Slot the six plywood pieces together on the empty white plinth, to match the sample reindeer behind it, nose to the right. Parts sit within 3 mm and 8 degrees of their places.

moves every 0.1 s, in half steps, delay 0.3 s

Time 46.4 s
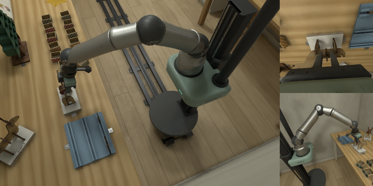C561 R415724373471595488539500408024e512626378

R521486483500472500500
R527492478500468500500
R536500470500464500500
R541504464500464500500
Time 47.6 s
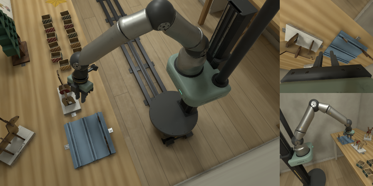C561 R437723355485595472588500453024e520616384

R540526468501464498500
R533524475501466498500
R524522483500470500500
R516518490500474500500
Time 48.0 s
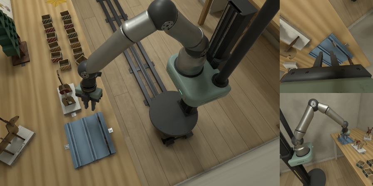C561 R447727348492595470597501475024e520615384

R508514493498480499500
R504508495500488500500
hold
R502500501
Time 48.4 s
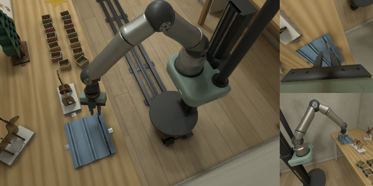C561 R453733343500595469600500501024e517618384

hold
hold
R500502500498496499500
R500504500498492499500
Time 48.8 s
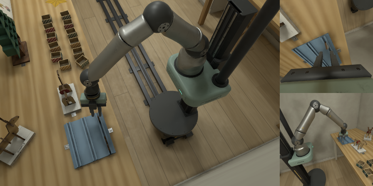C561 R453733343501595469600500504024e517618384

R500506500500484500500
R503508500500476500500
R503512500500472500500
R502514501500470500500
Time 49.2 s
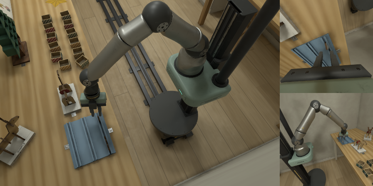C561 R453734343503595469600500509024e516619384

R502518501500474500500e484518495
R500524500500480500500
R501526498500486500500
R502524501500492500500
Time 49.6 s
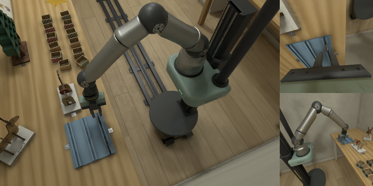C561 R454737343509595470595500530024e512622384

R499516502
R500508500
R500504500
hold
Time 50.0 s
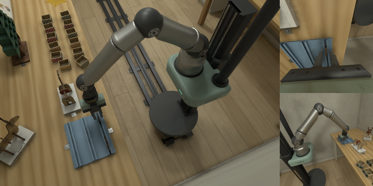C561 R454742343512595471592500539024e509625384

R500500500500500500476
hold
hold
hold
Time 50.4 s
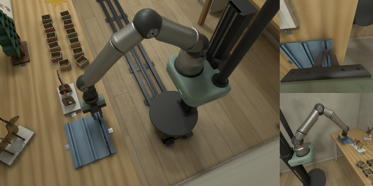C561 R454743343512595471592500539024e509625384

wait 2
R500494500
R500488500
R499478502500502500500
R497470500500506500500
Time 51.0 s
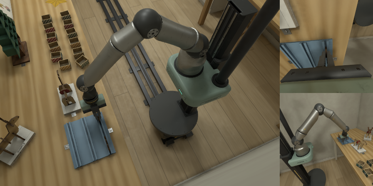C561 R454743343512595471592500539005e509625384

R494462501500514500500
R493460502500522500500
R488460503500530500500
R482462506500536500500
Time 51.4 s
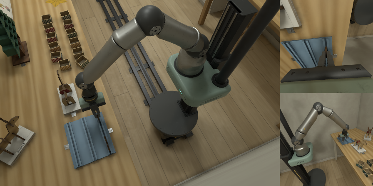C561 R453736344510595471594500533005e512622385

R475462509500536500500
R470462512500536500500
R463462514500538500500
R462464516500538500500
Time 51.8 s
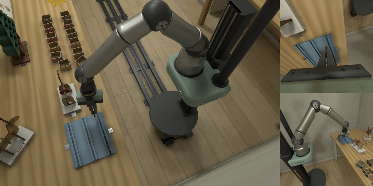C561 R450728345503595469599500512005e516618386

R459464516500536500500e510496490
R458464518500538500500
R456468516500538500500
R454470520500538500500
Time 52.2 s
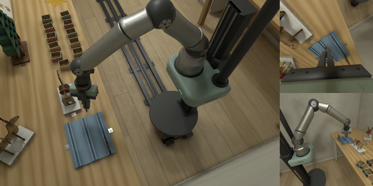C561 R441719348494595470598500479005e519616385

R455474521500536500500
R457478519500536500500
R458484518500538500500
R461488517502538501500
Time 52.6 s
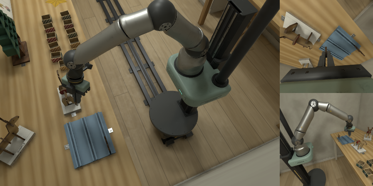C561 R431712353485595473588500452005e519616383

R464492517502538501500
R468498515500538500500
R472506513499536502500
R479510511499536502500
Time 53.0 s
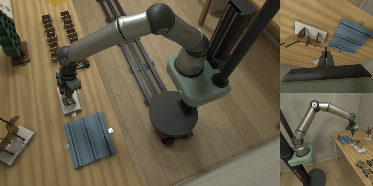C561 R423709356479595478572500431005e518618381

R487512507500532500500
R491514505500526500500
R495512503502520501500
R497508500500512500500e501510483
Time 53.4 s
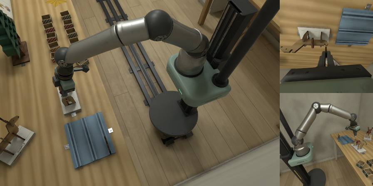C561 R417711359473595485548499412005e517622376

R499504502500504500500
hold
hold
hold
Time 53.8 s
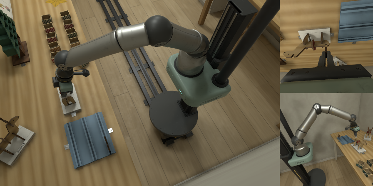C561 R416712359471595488539500408005e517624374

R500506500
R502514501
R502520501501500498500
R501522498
R500526497
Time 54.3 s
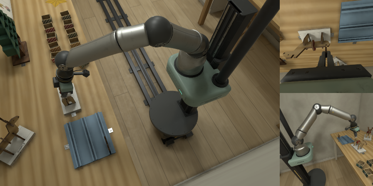C561 R416714359471595488539500408005e517624373

R500526500
R500524500
R500520500
hold
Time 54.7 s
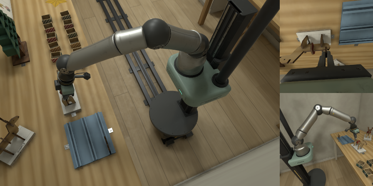C561 R416720359472595488539500408005e515626372

hold
hold
hold
R500500500500500500519
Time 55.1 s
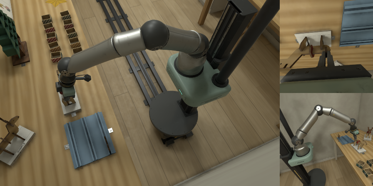C561 R416722359472595488539500408005e514627372

hold
hold
hold
hold
hold
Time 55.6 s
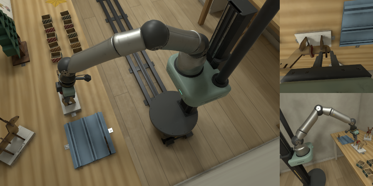C561 R416722359472595488539500408024e514627372

R500496500
R500490500
R501480498500498500500
R502474497500492500500
R509474492500484500500
R515476484500478500500
R527482473500472500500
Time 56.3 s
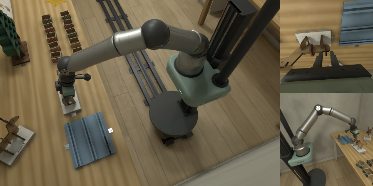C561 R417720359472595488539500408024e515626373

R536490465499466502500
R544494454499464502500
R553498445500466500500
R562502437500466500500e528482494
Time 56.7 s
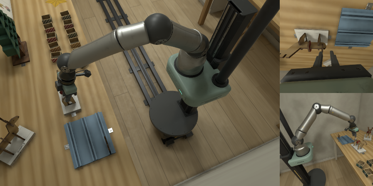C561 R420715356474595484554500416024e518622375

R568504434500464500500e529484492
R570506431498464499500e526486493
R570510431498466499500
R570514431500466500500
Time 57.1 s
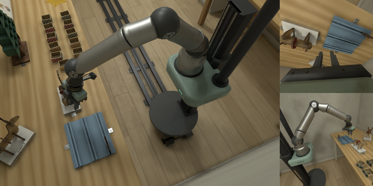C561 R432714344479595477575500433024e523617376

R569514432500464500500
R564516438500464500500
R559518445500466500500
R551520451498466499500
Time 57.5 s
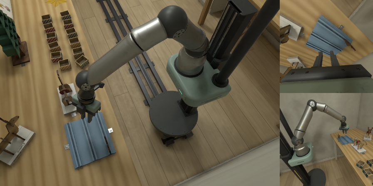C561 R450717327487595471591500459024e529614374

R542520459498466499500
R531520471500468500500
R521516481500474500500
R511510489498482499500
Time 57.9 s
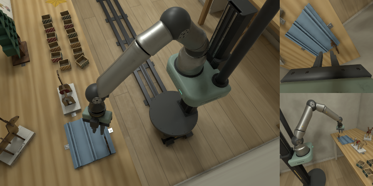C561 R461720316494595468598500482024e530615373

R505506497498488499500
R503504500
R500502500
hold
